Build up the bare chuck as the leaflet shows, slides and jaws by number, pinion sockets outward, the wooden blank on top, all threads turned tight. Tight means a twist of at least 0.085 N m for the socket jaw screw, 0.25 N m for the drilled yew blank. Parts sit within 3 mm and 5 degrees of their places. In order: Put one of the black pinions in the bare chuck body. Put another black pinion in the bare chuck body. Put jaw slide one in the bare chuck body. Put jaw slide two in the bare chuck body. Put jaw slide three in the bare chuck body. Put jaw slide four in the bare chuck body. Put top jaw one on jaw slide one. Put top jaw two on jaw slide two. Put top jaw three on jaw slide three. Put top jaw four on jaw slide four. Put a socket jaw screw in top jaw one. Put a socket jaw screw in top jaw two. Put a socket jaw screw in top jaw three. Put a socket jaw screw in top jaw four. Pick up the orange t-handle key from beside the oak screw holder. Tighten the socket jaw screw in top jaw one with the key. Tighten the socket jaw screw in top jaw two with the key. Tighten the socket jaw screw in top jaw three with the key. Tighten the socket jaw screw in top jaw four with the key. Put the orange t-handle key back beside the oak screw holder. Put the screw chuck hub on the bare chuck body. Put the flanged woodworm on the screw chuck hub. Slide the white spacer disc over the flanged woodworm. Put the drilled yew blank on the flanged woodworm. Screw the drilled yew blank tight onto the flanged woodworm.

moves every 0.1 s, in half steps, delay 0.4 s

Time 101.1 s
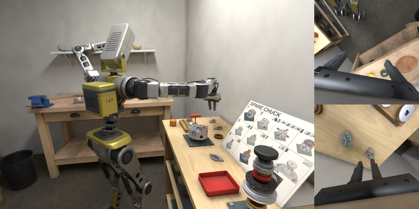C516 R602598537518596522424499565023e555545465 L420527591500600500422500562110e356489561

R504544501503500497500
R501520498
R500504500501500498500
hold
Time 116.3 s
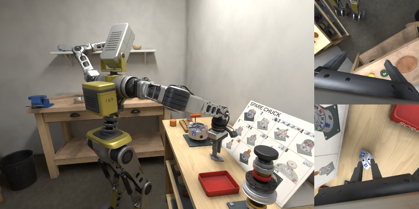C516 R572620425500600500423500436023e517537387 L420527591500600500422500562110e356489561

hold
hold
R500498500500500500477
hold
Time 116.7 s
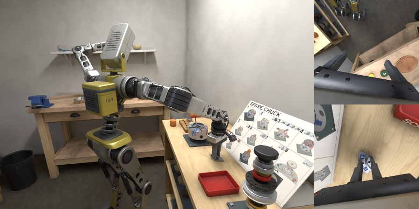C516 R572624425500600500423500436023e519537388 L420527591500600500422500562110e356488561

R500500500
hold
R500488500500504500500
R500464500500510500500
R500434500500522500500
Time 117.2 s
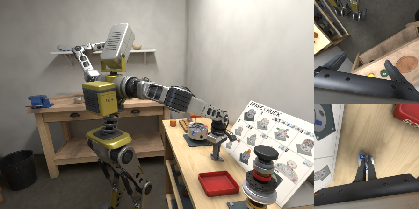C516 R572623425500600500423500436007e518537388 L420527591500600500422500562110e356489561

R500410500500536500500
R498400509500552500500e479496490
R493402518500570500500e487500494
R487420531500586500500e500502500
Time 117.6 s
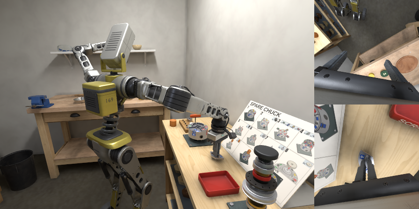C516 R572618425500600500420500440007e517537387 L420527591500600500422500562110e356489561

R482444545500596500500
R480468554500602500500
R477482557500604500500
R476490559500604500500e521504510
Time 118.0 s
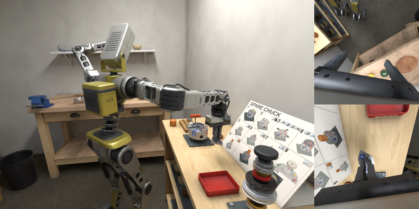C516 R571598427500600500402500479007e513536385 L420526591500600500422500562110e356489561

R475496560503604500500
R476498561503606500500
R476498561500606500500
R473502562500604500500e536506523
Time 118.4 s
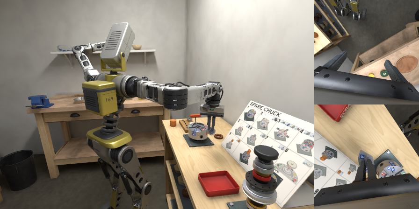C516 R566591440500600499419501558007e517535387 L420527591500600500422500562110e356488561

R473502562500604500500e538508527
R475502560500606500500e539508528
R476504559500606500500
R482512548501588498500
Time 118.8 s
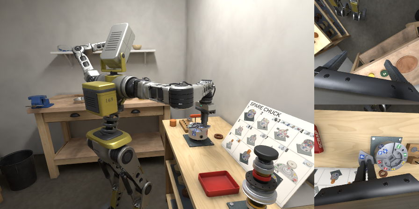C516 R561591452500600499472501596007e522535390 L420526591500600500422500562110e356488561

R489526528501558498500
R494526510500530500500
R497514503
hold
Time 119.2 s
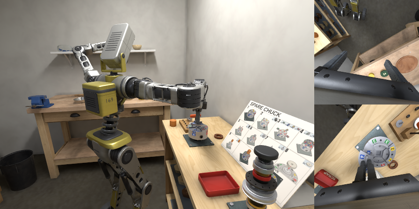C516 R556592464500600499545501589007e530537396 L420526591500600500422500562110e356489561

hold
hold
R501510498502502501500
R500522497
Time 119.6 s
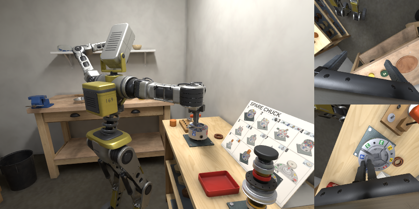C516 R554596467500600499561501579007e533537398 L420527591500600500422500562110e356489561

R498522499501502498500
R500514500
R502512501
R502512501
R500508500
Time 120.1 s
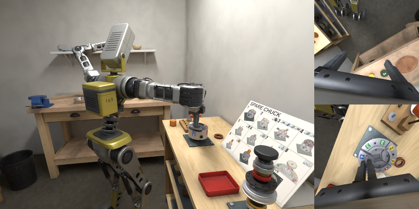C516 R555600466500600500562500578007e532536398 L420527591500600500422500562110e356489561

hold
hold
R499500502
hold
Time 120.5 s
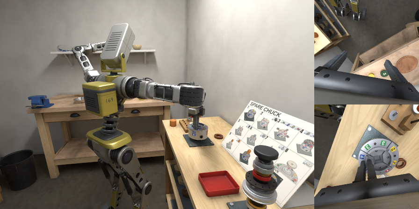C516 R555602466500600500563500578007e533536398 L420527591500600500422500562110e356489561

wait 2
R500502500502498501510
R500502500502498501507
R500500500500500500500
hold
R500486500
R500464500500498500500
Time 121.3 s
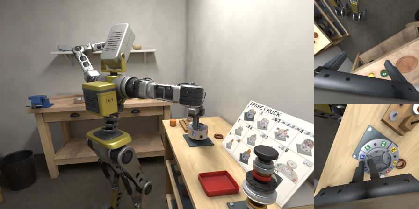C516 R554602467500600501562500579016e533536398 L420527591500600500422500562110e356489561

R497452521500490500500
R495454559500480500500
R493468594499472502500
R491486611499470502500
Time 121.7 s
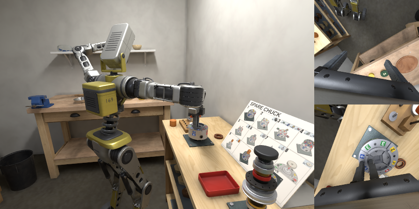C516 R555599467500600500562499579014e532536398 L420527591500600500422500562110e356489561

R491496618500470500508
R489500620501470498500e558514613
R489500620500470500500e547508617
R489500620500470500500
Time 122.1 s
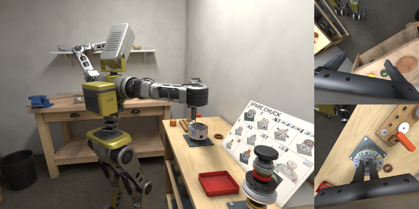C516 R553592481500600500549500587014e540538406 L420527591500600500422500562110e356489561

R489502617500470500500
R489504617501470498500
R491518608501470498500
R492538596501470498500
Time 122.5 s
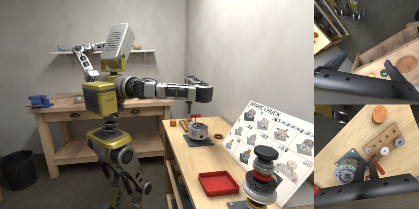C516 R551592509499600499526501597022e554542437 L420527591500600500422500562110e356489561

R494562571500472500500
R496578544502476501500
R499580523503482500500e494526516
R500570506501488498500
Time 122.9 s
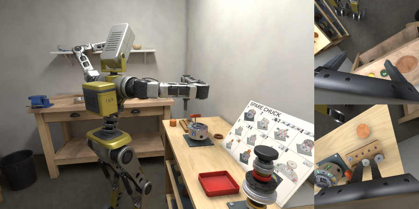C516 R549594530500600499507501600022e556544456 L420527591500600500422500562110e356489561

R500546500501492498500
R500522500
hold
hold
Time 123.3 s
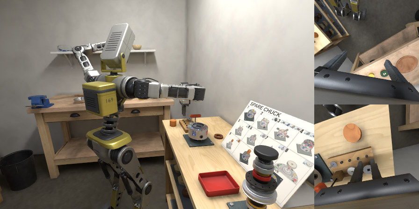C516 R548610538500600500491500600022e554549467 L420527591500600500422500562110e356489561

hold
R500510500499500502500
R498522499
R497526500
R500520500
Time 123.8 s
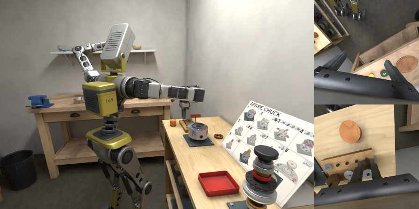C516 R548614538500600500489500599022e553552467 L420527591500600500422500562110e356489561

R500512500
hold
hold
hold
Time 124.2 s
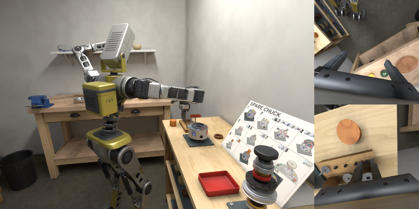C516 R548618538500600499488500599022e553553467 L420527591500600500422500562110e356489561

R500498500500500500478
hold
R500500500
hold
R500488500
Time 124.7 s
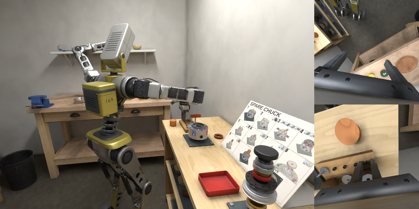C516 R548619538500600499488500599022e553554467 L420527591500600500422500562110e356489561

R500466500500502500500
R500436500500506500500
R500412500500510500500
R502398491500514500500e508454488
R509400474500518500500
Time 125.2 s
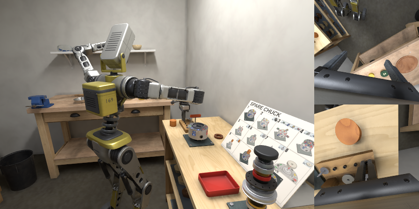C516 R548617538500600500489500599008e553553467 L420527591500600500422500562110e356489561

R517418446500522500500
R524446417499526502500
R529472399499528502500
R533490391500528500500
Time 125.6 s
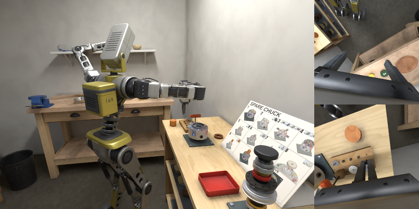C516 R548601538500600500495500600008e554547466 L420527591500600500422500562110e356489561

R535498388498528499500
R534502387497528500500
R533502388499528502500
R533500388500528500500
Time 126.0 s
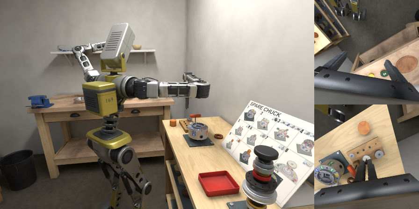C516 R553588519500600500516500599008e555542444 L420527591500600500422500562110e356488561

R534500390500526500500
R533500391499526502500
R532506395499526502500
R528514403498526499500
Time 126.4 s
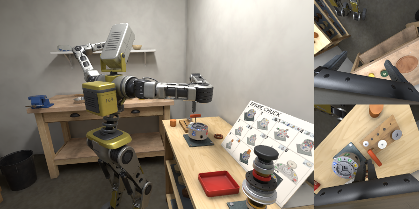C516 R560588498500600500534500594008e551541427 L420527591500600500422500562110e356488561

R521526426498522499500
R511540462500516500500e481500476
R505538488500508500500e495506493
hold
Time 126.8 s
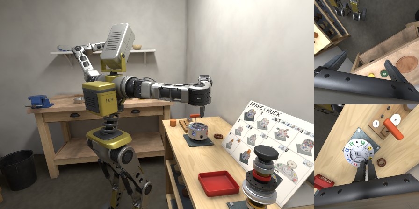C516 R567589475499600500551500586008e541538408 L420527591500600500422500562110e356488561

hold
R499500502
hold
R500508503502502504500
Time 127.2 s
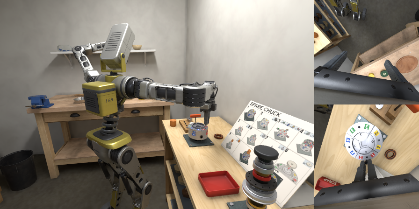C516 R570596465499600500561500579008e536538402 L420527591500600500422500562110e356489561

R499518504506502508500
R499524504506502508500
R499518502
R500512500
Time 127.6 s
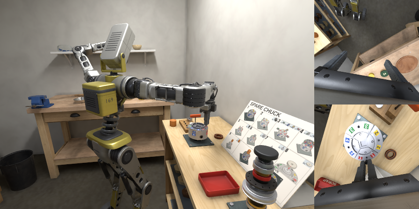C516 R570596465500600500561500579008e536538402 L420527591500600500422500562110e356489561

R500512500
R500510500
R500506500
hold
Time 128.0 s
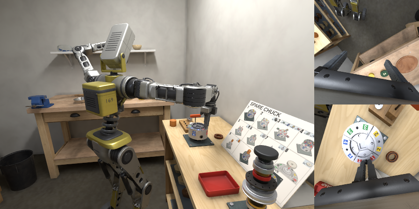C516 R570600466495600503563501578008e536538402 L420527591500600500422500562110e356489561

hold
R500500500502500501510
R500500500502500501508
hold
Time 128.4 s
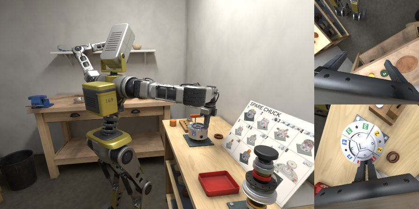C516 R570602466495600503563501578008e536538402 L420527591500600500422500562110e356489561

hold
R500488500500498500500
R500466500498494499500
R493452520498480499500
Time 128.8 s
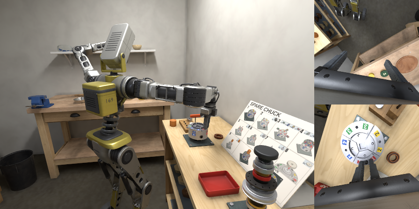C516 R570602466495600503563501578016e536538402 L420527591500600500422500562110e356489561

R483456557500458497500
R473472587500442497500
R467486603498438499500
R464496609498438499506
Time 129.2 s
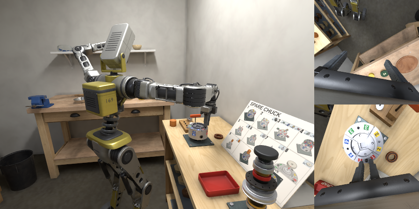C516 R569596467495600503557501582016e537538403 L420526591500600500422500562110e356489561

R466500610500440497500e550508593
R464500609501440498500e541504596
R464500609501440498500
R466504608501440498500
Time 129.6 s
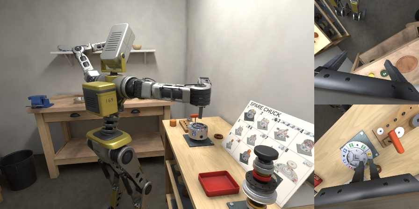C516 R563592485496600500523501597016e544540413 L420527591500600500422500562110e356489561

R467506606501438498500
R469520597501440498500
R475542584503442497500
R481564562503446497500
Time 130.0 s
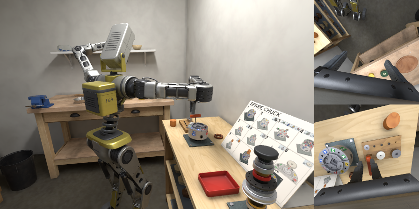C516 R556592508498600499478501598022e553541434 L420527591500600500422500562110e356489561

R489578538501454498500e496524539
R494576519503466500500
R498562506503478500500
R500542500501486498500
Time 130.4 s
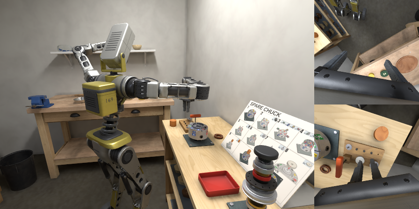C516 R549600529500600499435501576022e555546457 L420527591500600500422500562110e356488561

R501520498
hold
hold
hold
